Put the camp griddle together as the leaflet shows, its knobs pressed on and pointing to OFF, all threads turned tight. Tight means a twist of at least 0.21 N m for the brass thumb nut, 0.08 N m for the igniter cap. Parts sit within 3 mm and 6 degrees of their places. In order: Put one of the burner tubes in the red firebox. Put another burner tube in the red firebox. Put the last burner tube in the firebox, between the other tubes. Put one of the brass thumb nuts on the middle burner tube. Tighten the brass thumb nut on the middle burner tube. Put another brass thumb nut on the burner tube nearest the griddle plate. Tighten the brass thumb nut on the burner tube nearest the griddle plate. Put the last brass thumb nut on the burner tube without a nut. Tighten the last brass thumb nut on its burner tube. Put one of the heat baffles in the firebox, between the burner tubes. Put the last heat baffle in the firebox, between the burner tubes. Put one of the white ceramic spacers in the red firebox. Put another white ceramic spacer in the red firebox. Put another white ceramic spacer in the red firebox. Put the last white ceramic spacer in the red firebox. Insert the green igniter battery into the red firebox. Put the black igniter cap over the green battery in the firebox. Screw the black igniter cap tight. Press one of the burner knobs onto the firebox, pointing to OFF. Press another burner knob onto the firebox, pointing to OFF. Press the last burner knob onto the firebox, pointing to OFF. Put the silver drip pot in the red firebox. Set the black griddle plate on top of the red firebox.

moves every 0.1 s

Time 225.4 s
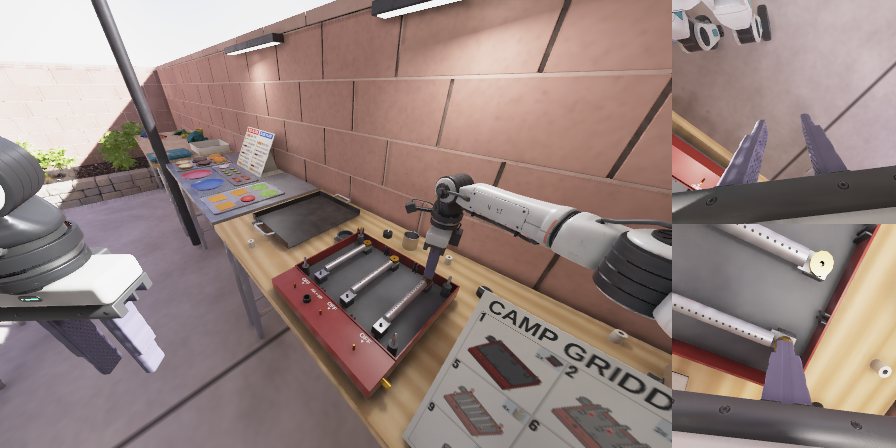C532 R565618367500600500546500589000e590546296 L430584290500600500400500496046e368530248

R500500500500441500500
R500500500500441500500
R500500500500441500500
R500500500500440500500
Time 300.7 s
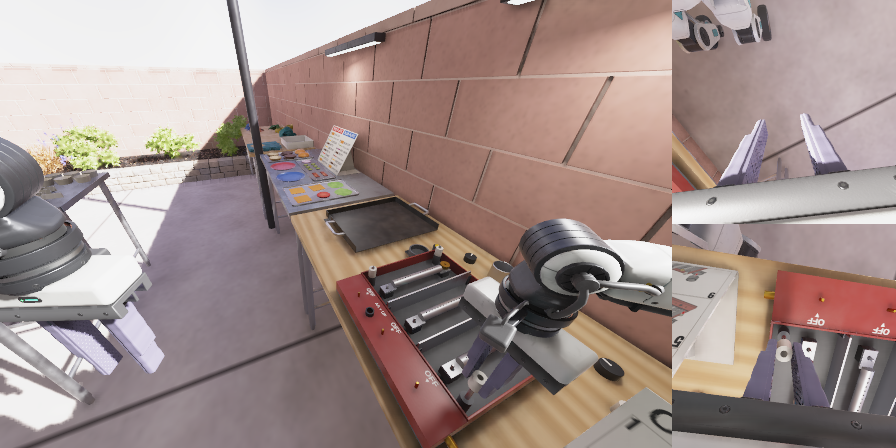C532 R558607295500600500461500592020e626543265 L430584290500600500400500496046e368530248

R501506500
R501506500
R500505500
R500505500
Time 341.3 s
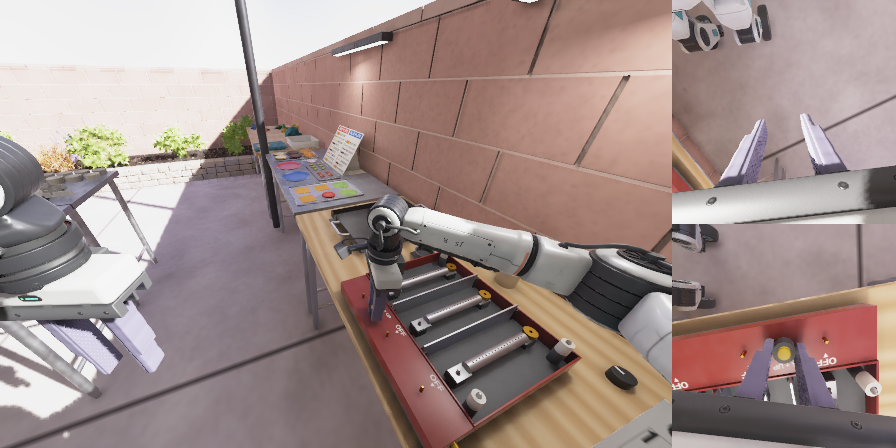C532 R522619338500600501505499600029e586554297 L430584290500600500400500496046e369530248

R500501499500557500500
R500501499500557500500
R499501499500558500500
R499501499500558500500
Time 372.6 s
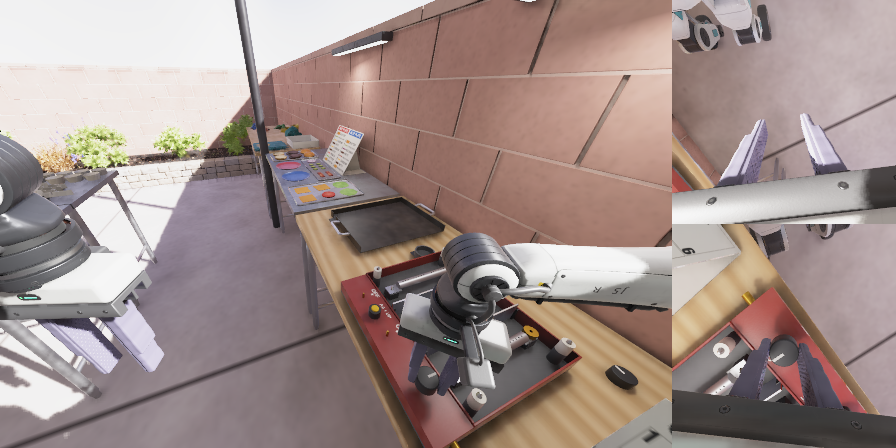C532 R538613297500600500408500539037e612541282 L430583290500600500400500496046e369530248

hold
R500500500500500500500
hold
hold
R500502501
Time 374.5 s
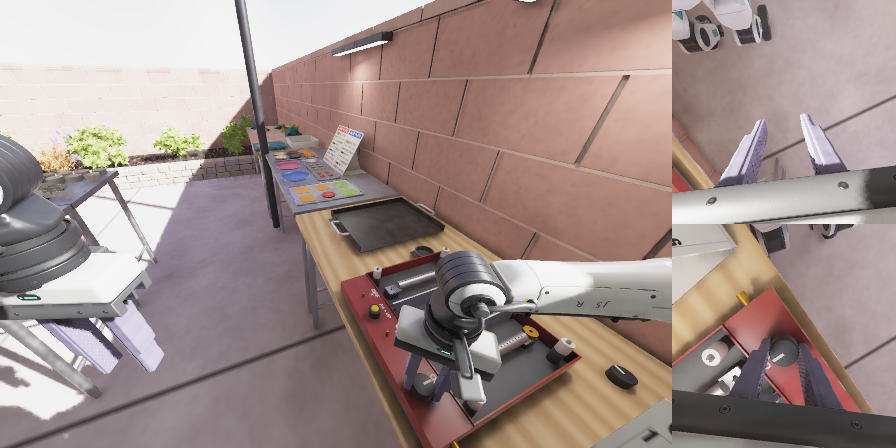C532 R538619298500600500408500538037e611544283 L430583290500600500400500496046e368530249

R499508500
R499511500
R499512500
R499513500
hold
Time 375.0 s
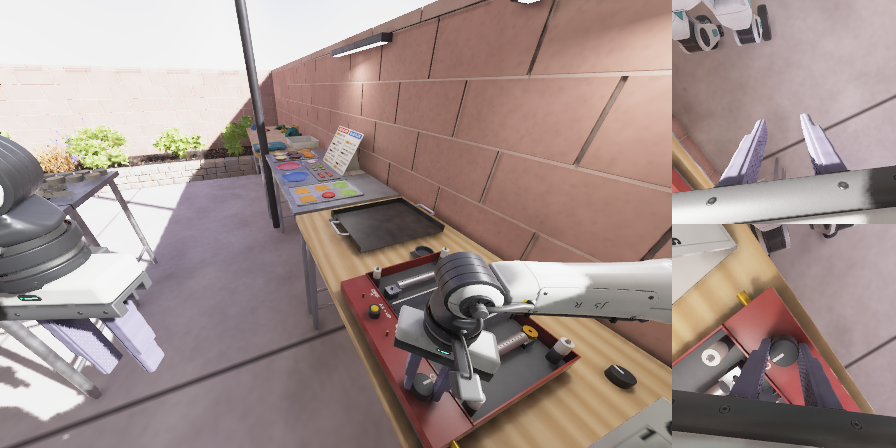C532 R538620298500600501408500538037e611545283 L430583290500600500400500496046e369530249

hold
hold
R499507499
R499502499
R499500499
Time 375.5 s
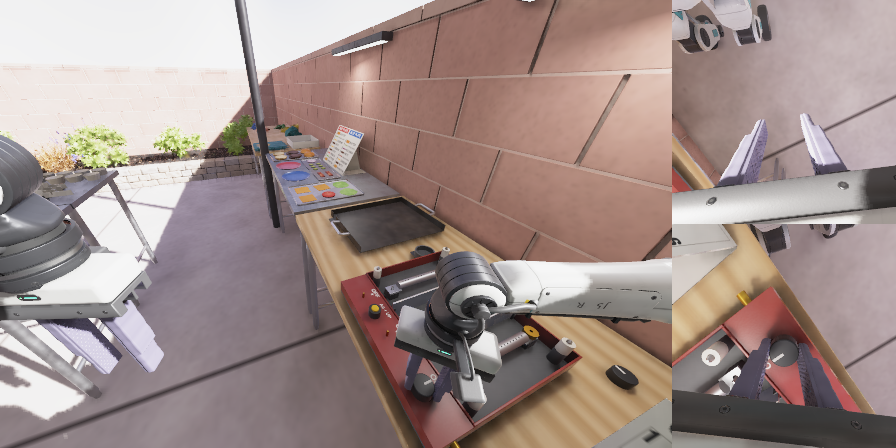C532 R538619298500600501408500538037e612544282 L430583290500600500400500496046e368530248

R499498500
R499497500
hold
hold
R500500500500500500500
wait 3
R500500500500500500512
hold
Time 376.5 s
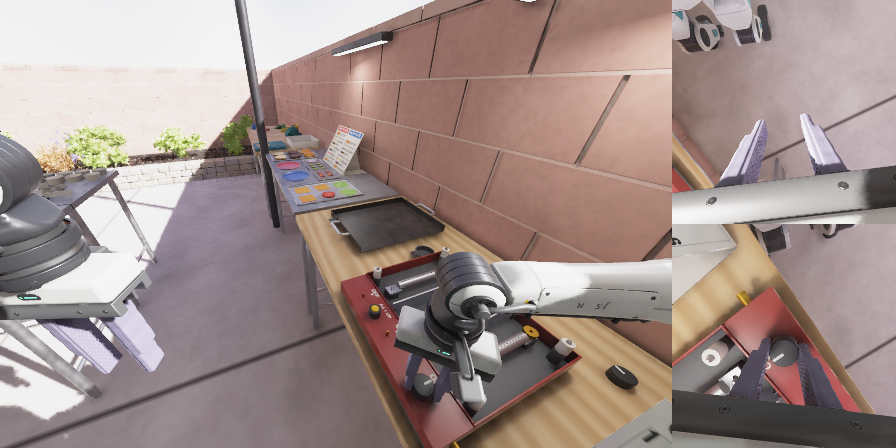C532 R538620298500600501408500538037e612545283 L430583290500600500400500496046e369530248

hold
hold
hold
hold
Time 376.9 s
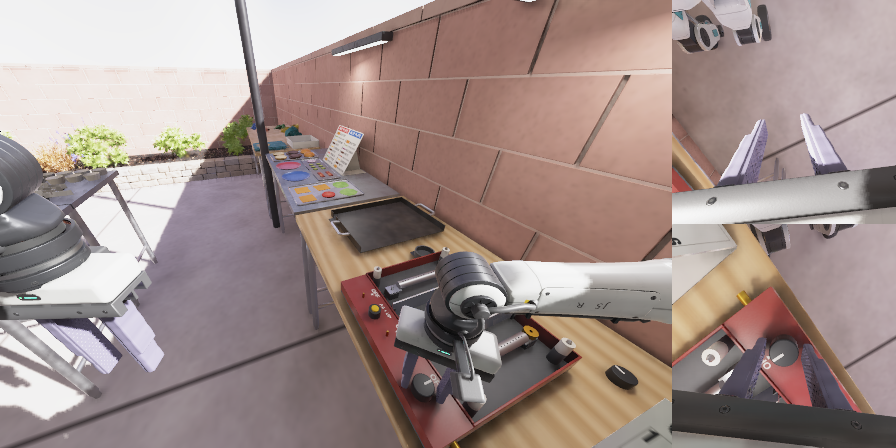C532 R538619298500600501408500538049e612545283 L430583290500600500400500496046e369530248

R500495500500500500507
R499482500
R503470501
R515465502
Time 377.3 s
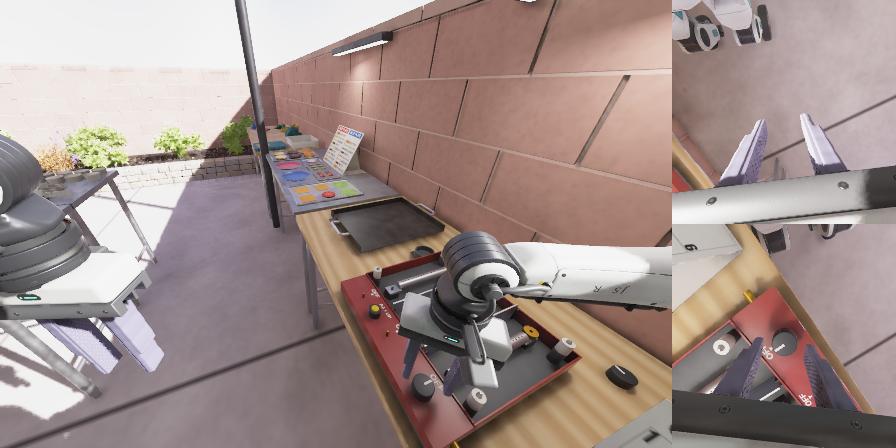C532 R540610298500600501408500538056e612541282 L430583290500600500400500496046e369530248

R529469503499501500500
R544480505499503500500
R555491507500504500500
R559498507500504500500
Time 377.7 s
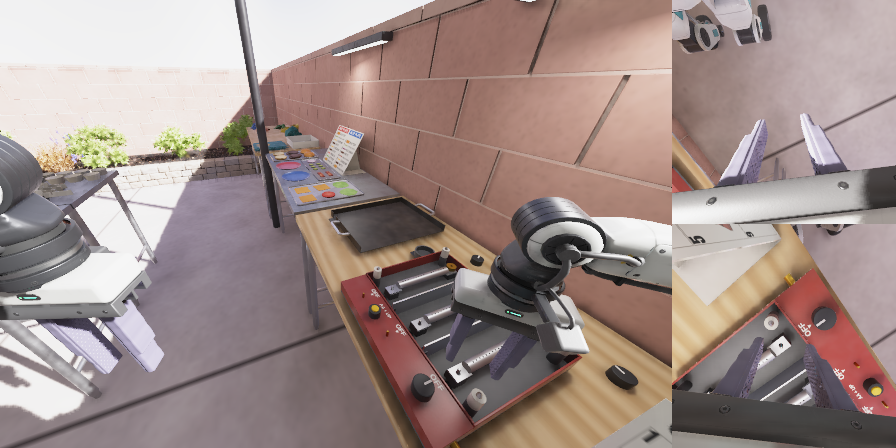C532 R560602301499600500409499542056e625539267 L430583290500600500400500496046e368530248

R559502506500505500500
R559504506500505499500
R559505505500504499500
R559504505500504499500
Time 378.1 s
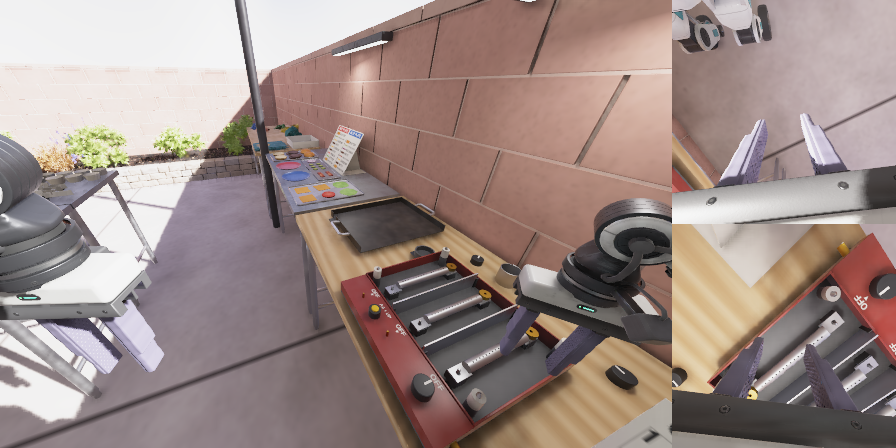C532 R586604303499600500413499549056e634542248 L430583290500600500400500496046e369530248

R559504505500505499500
R559504505500505499500
R559504505500504499500
R559504504500504499500
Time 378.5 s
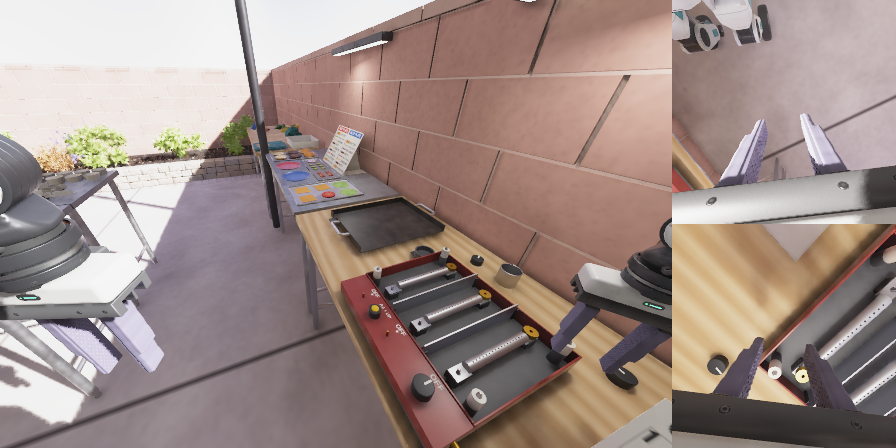C532 R612606305499600500416499554056e637543235 L430583290500600500400500496046e368530248

R558505505500504499500
R558506505500504499500
R557509506500504499500
R555516506500503499500
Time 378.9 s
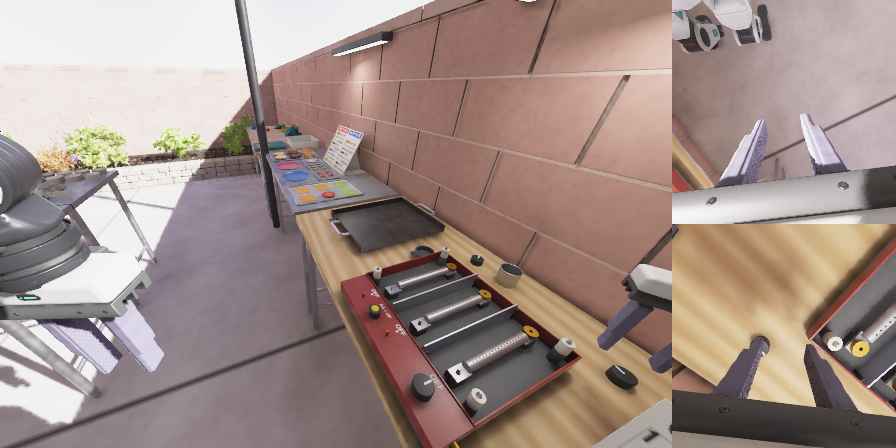C532 R637609308499600500420499559056e637543232 L430583290500600500400500496046e369530248

R546523505500503499500
R528526504
R513523503
R503512502
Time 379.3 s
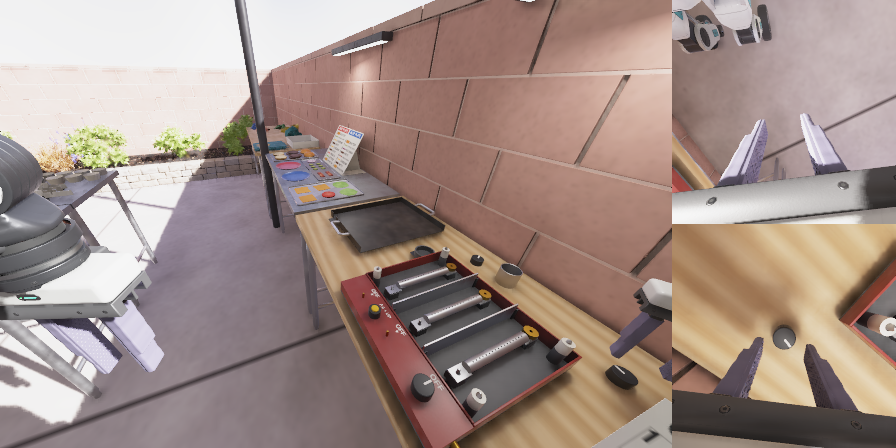C532 R649619309499600499421500561056e637544235 L430583290500600500400500496046e368530248

R500503501
hold
hold
R499509499
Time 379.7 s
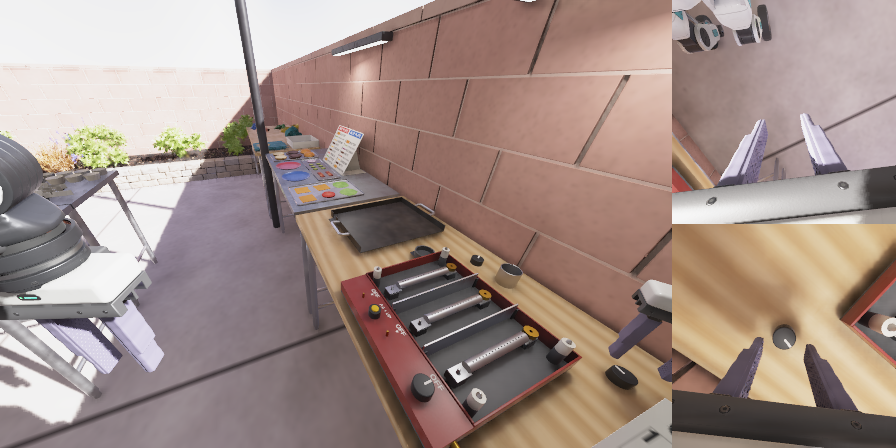C532 R648620309500600500421500561056e637544235 L430583290500600500400500496046e369530248

R498518498
R498523498
R499523499
R500519500
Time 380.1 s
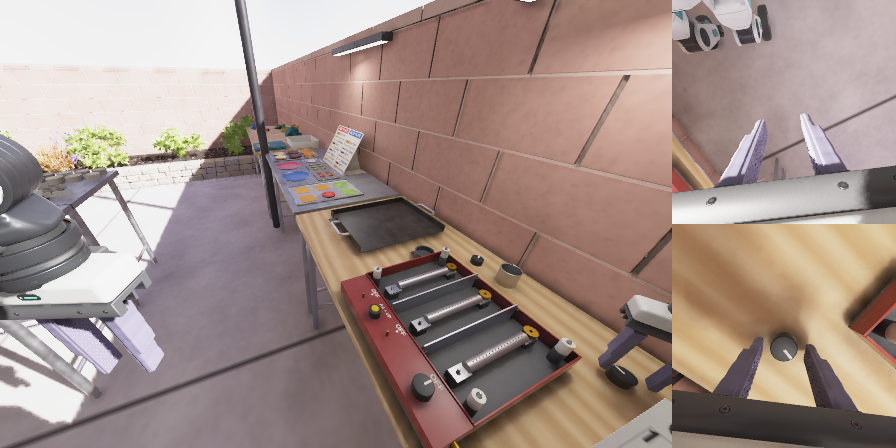C532 R648629308500600499421500561056e637545236 L430583290500600500400500496046e369530248

R500514500
R500508500
hold
hold
R500499500500500500460
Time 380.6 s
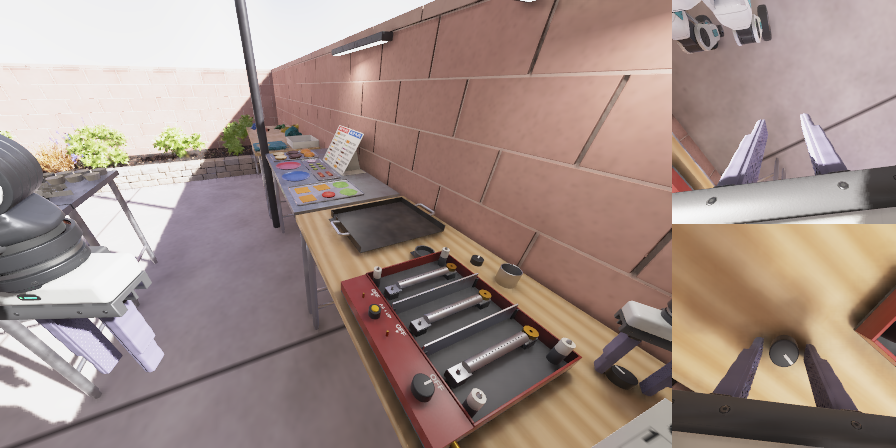C532 R648632308500600500421500561056e637546237 L430583290500600500400500496046e369530248

R500500500500500500460
R500500500500500500460
R500500500500500500460
R500500500500500500490
R500500500500500500490
R500500500500500500490
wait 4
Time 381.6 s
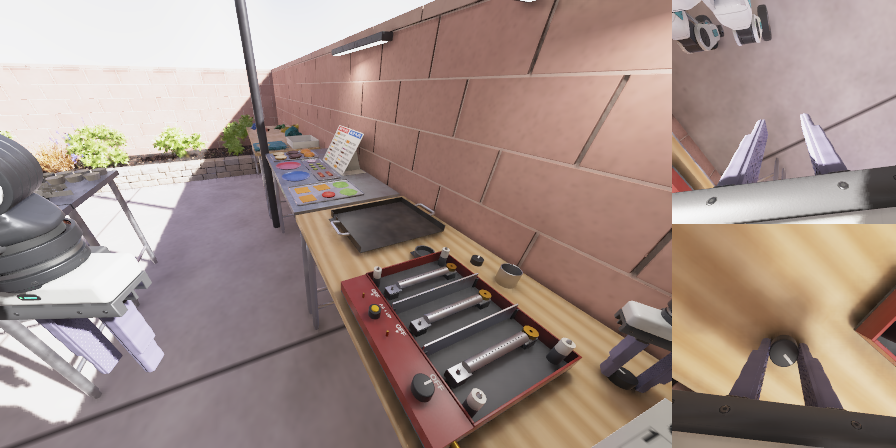C532 R648632308500600500421500561037e637546237 L430583290500600500400500496046e369530248

R499487501
R496473504500501500500
R486465512500505500500
R475464520500509500500
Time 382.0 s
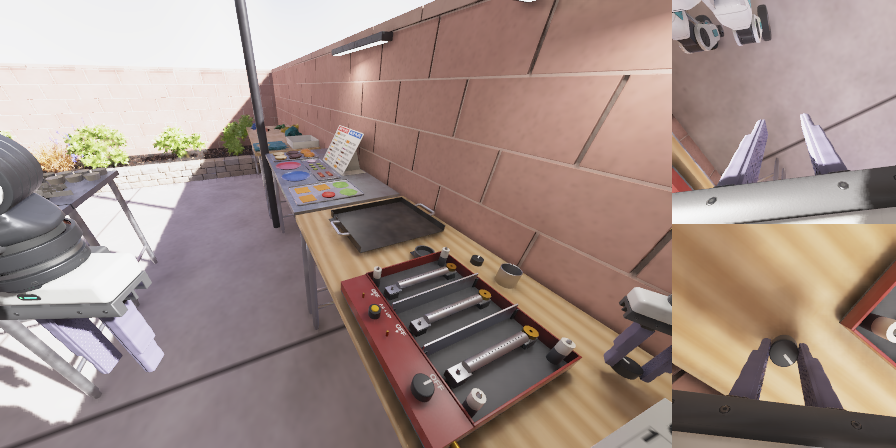C532 R645623311499600500423500564037e637545237 L430583290500600500400500496046e369530249

R464472527500512500500
R456482530500515500500
R452490528500517500500
R449494525500518500500
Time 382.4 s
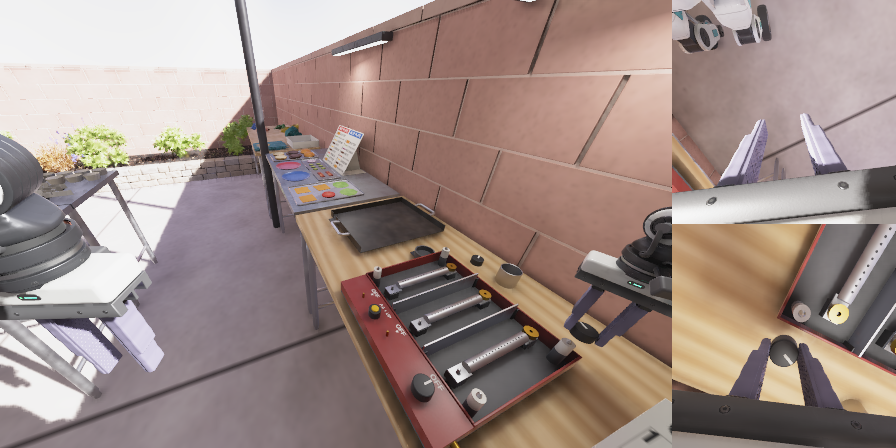C532 R627613322500600500439500579037e634545248 L430583290500600500400500496046e369530248

R446496520500518501500e491498528
R445497515500518501500
R444496510500519500500
R443497505500519500500
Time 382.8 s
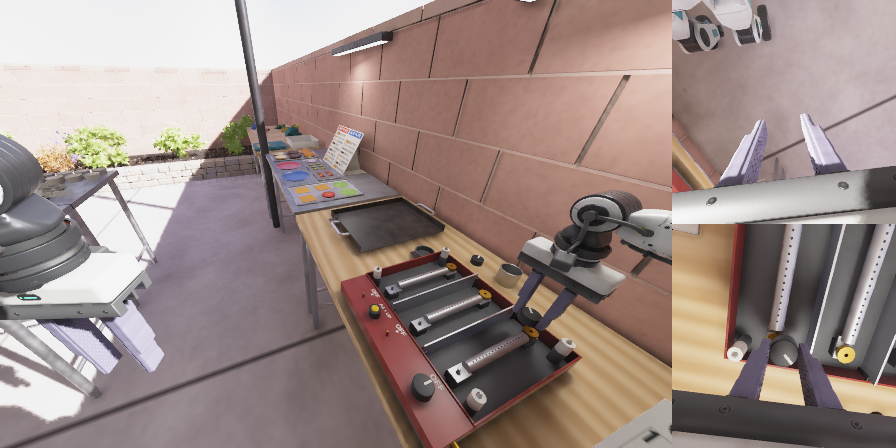C532 R603612329500600500463500593037e629545259 L430583290500600500400500496046e369530248

R443497501500519501500
R443497498500519501500
R443497496500519501500
R442497495500518501500e484498523
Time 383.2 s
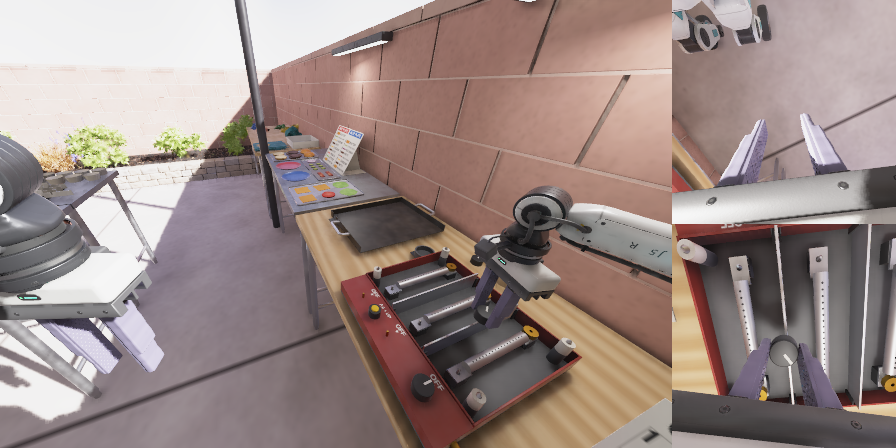C532 R578610329500600500490500600037e623546269 L430583290500600500400500496046e369530248

R442497495500517501500e480497526
R443497495500517501500e477498527
R443498495500517500500
R443498495500517500500
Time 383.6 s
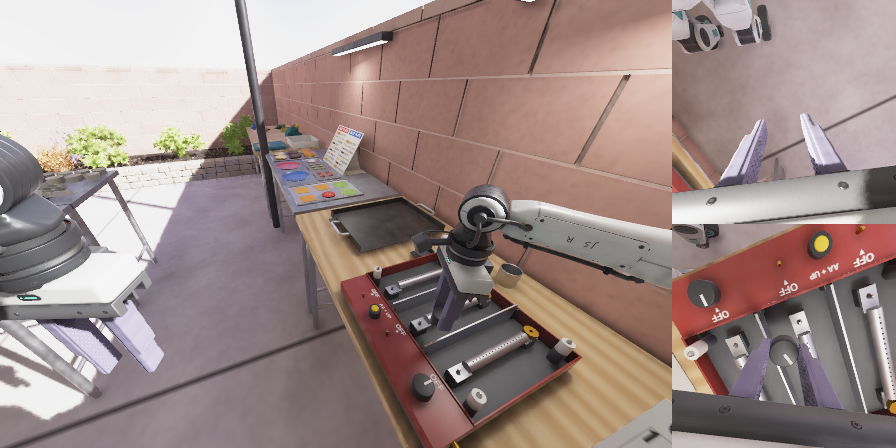C532 R552609326500600500516500599037e613545282 L430583290500600500400500496046e369530248

R444501495500517501500
R448504496500515501500
R460509498501511501500
R475512499501507501500
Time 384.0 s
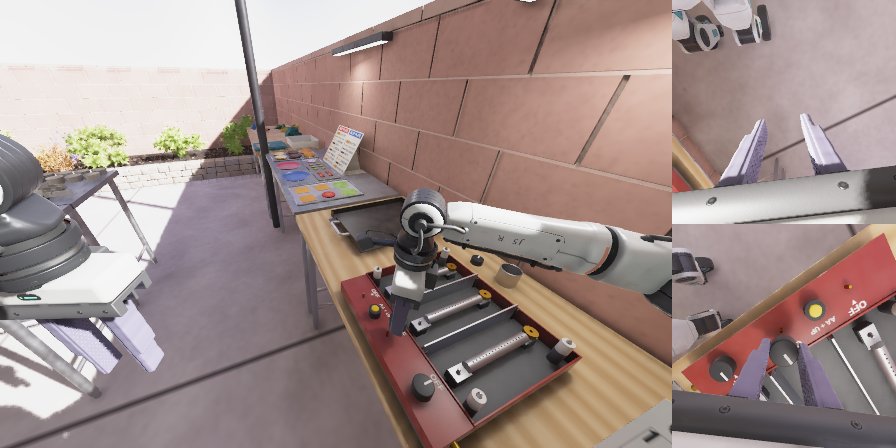C532 R530611324500600500537500593037e598547292 L430583290500600500400500496046e369530248

R489508499500504501500
R497503499
hold
hold
R501500501
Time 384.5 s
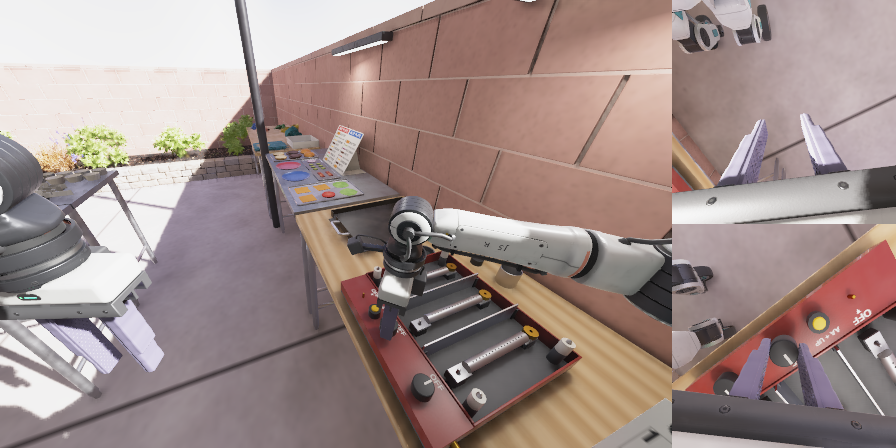C532 R527613324499600500540500592037e596548293 L430583290500600500400500496046e369530248

R501502501
R501505500
R501506500
R500506500
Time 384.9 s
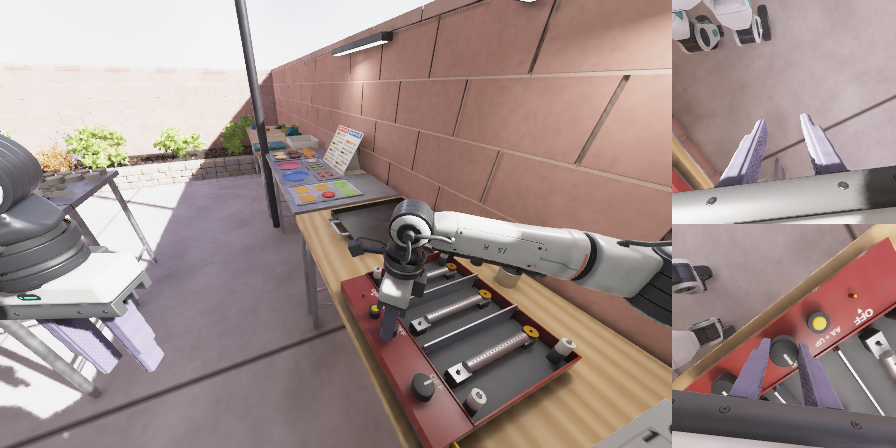C532 R528615324499600500540500592037e597549293 L430583290500600500400500496046e369530248

R500506500
R500506500
R500505500
R500505500
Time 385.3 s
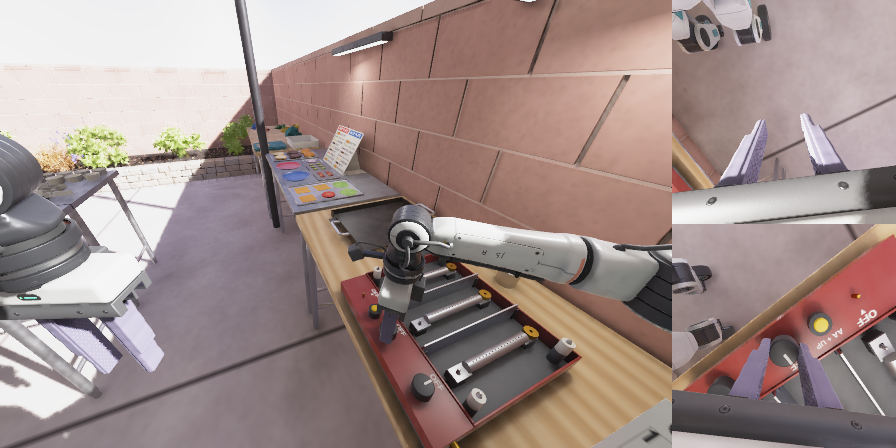C532 R528617324499600500540500592037e597550293 L430583290500600500400500496046e369530248

R500506500
R500506500
hold
hold
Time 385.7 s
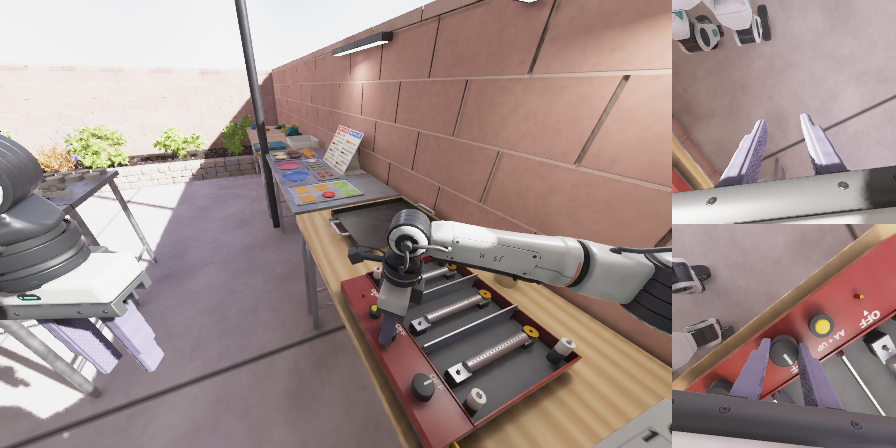C532 R528619324499600500540500592037e596551293 L430583290500600500400500496046e369530249

R500504500
R500506500
R500508500
R500511500
R500512500
R500514500
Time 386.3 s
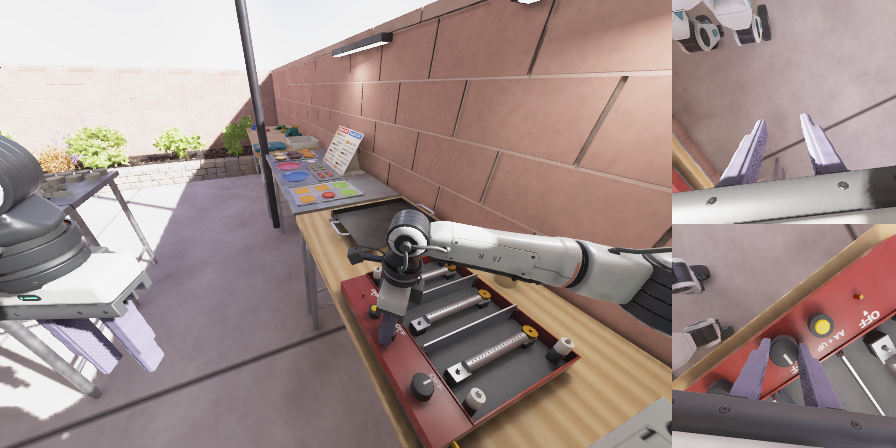C532 R528619325499600501540500592037e596551293 L430583290500600500400500496046e369530249

hold
hold
hold
R500507500
R500502500
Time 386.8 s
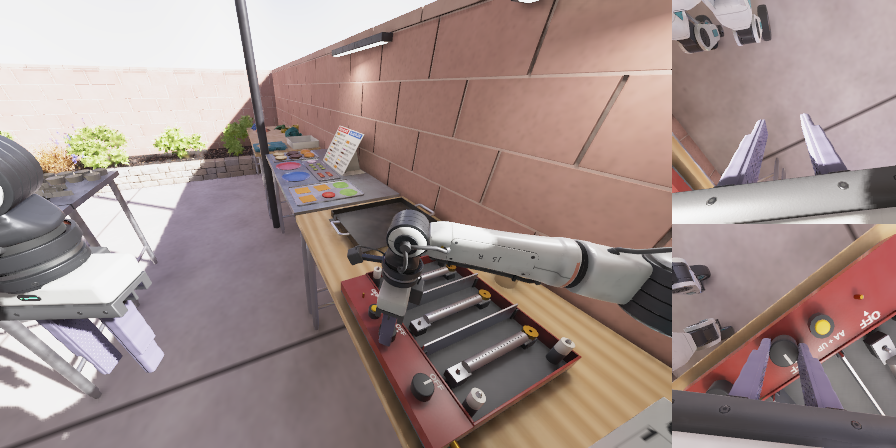C532 R527619325499600501540500592037e596551293 L430583290500600500400500496046e369530249

R500500500
R500498500
R500497500
hold
hold
R500500500500500500500
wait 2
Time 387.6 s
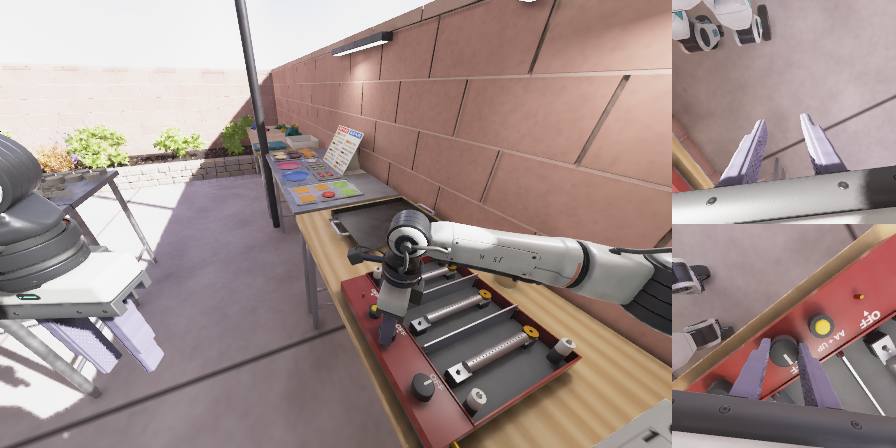C532 R527619324499600501540500592037e596551293 L430583290500600500400500496046e369530248

hold
R500500500500500500512
hold
hold
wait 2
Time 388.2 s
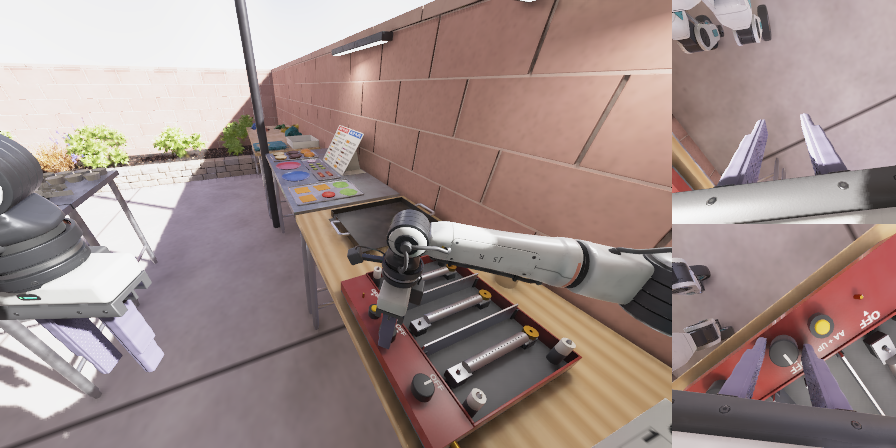C532 R527619324499600501540500592049e596551293 L430583290500600500400500496046e369530248

hold
R500496499500500500507
R500485499
R505479498
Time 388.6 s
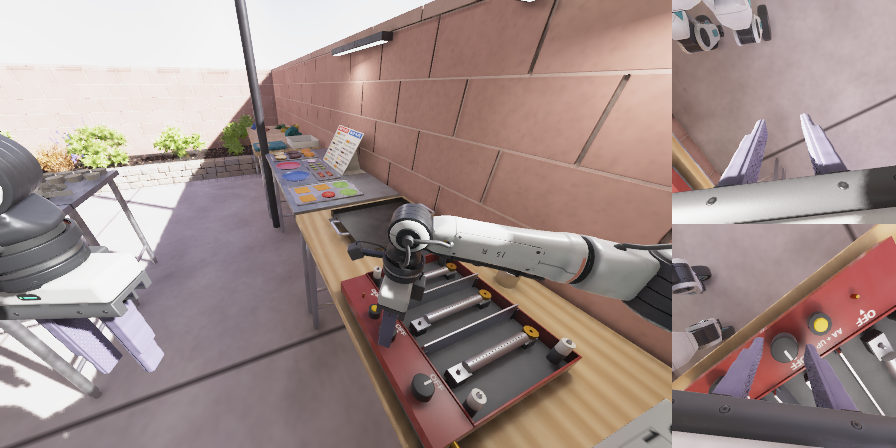C532 R528615324499600501540500592056e597549293 L430583290500600500400500496046e369530248

R515484495500501500500
R527492490499502500500
R541496485499503500500
R551498481500504500500
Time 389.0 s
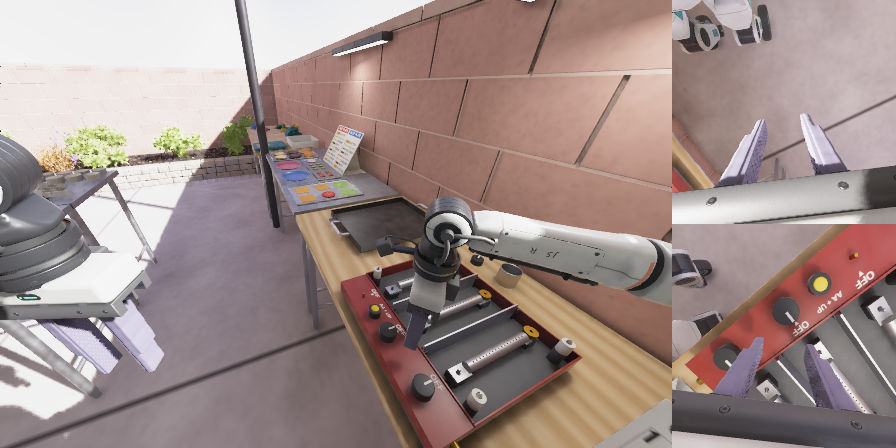C532 R542611319499600501543500590056e607547286 L430583290500600500400500496046e369530248

R555499479500504499500
R555499479499504499500
R554499479499505500500
R549499481499504500500
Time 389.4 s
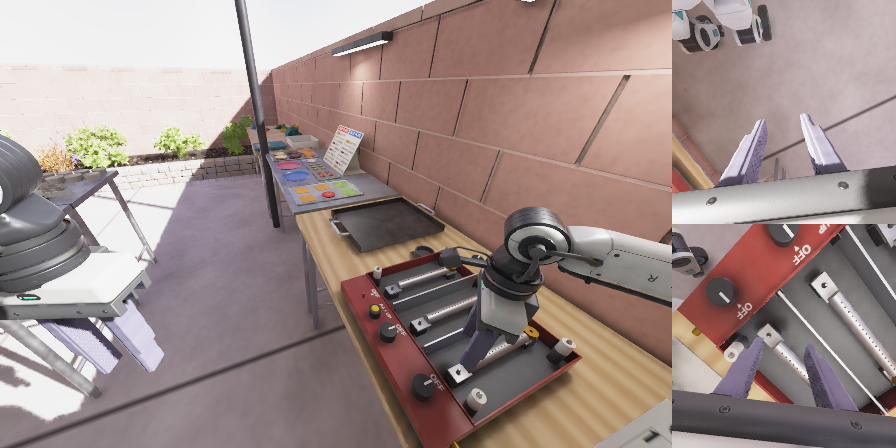C532 R566611310499600501549500587056e625547267 L430583290500600500400500496046e368530248

R539499485499503499500
R526500490499502499500
R512500495
hold
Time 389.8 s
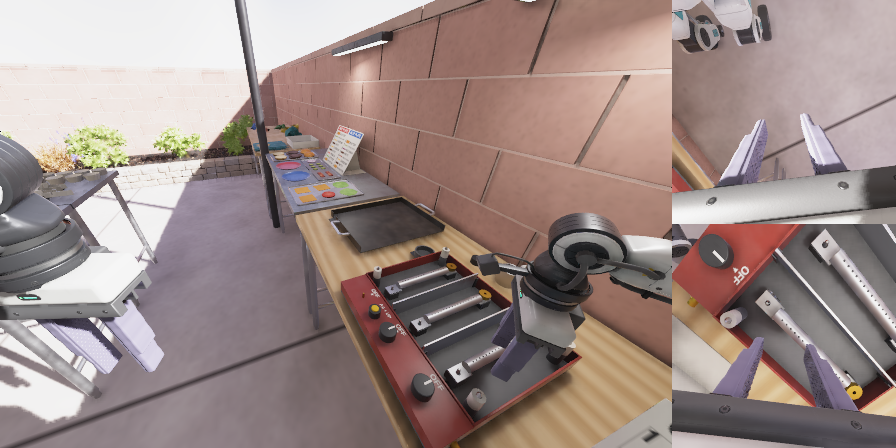C532 R575611306499600500551500586056e631546256 L430583290500600500400500496046e368530248

hold
hold
B503500506
B509500518
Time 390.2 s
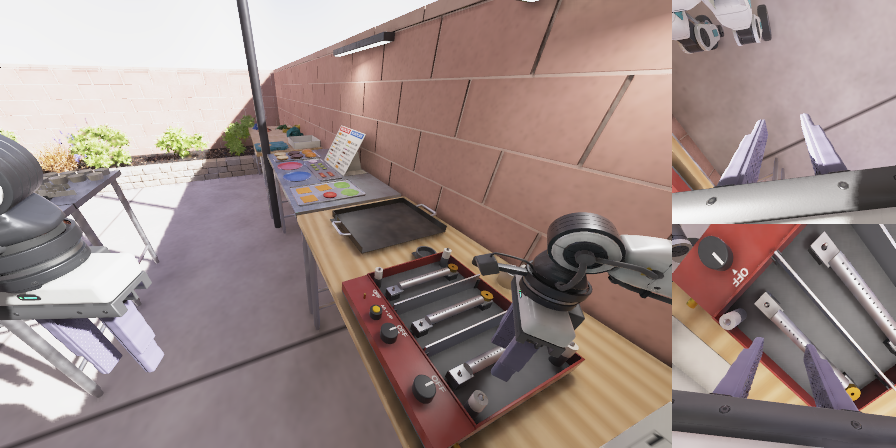C532 R575611307500600500551500586056e631546255 L430583290500600500400500496046e369530249

B517501533
R498501502 L499501501 B525501547
B530501558
B534502566
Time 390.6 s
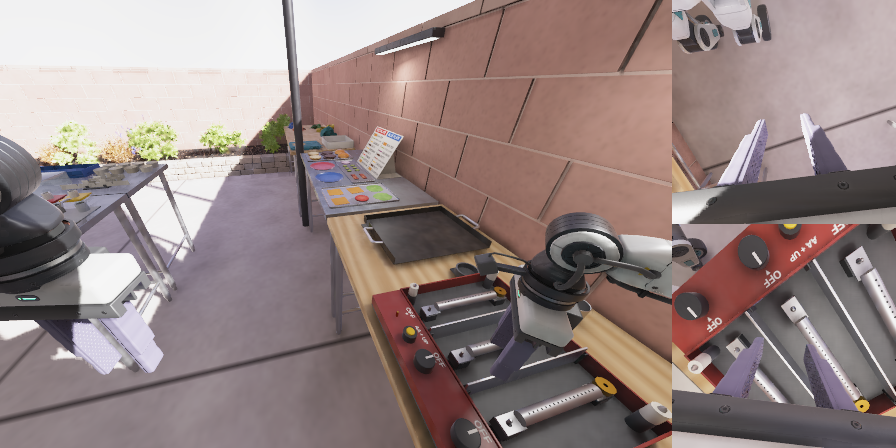C532 R575611307500600500551500586056e632546251 L430583290500600500400500496046e369530250

R500500500 L499500500 B536503570
B536502571
B535502568
B532502563
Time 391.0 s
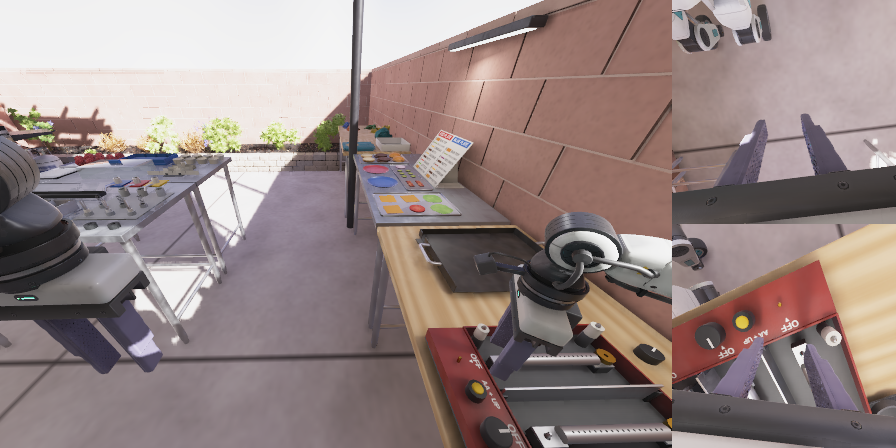C532 R575611307500600500551501586056e632546251 L429583290500600500400500496046e369530249

B527502554
B521501543
B515500529
B507500514
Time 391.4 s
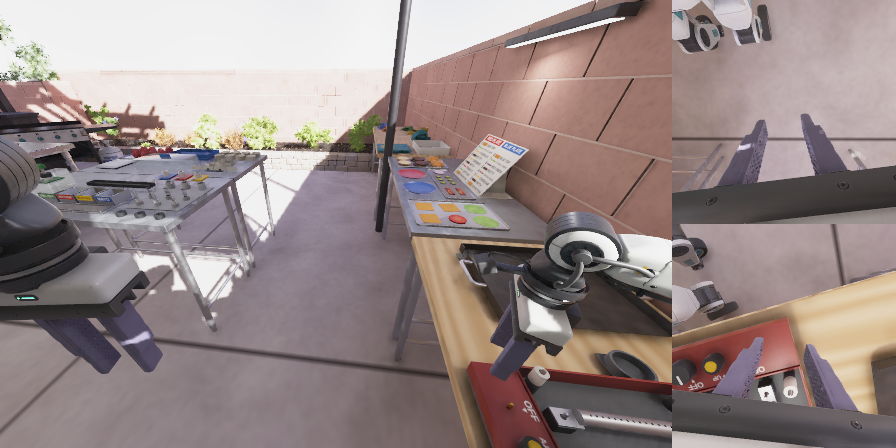C532 R575611307500600499551501586056e631546255 L429583290500600500400500496046e369530248

R502500499 L502500500
hold
hold
hold
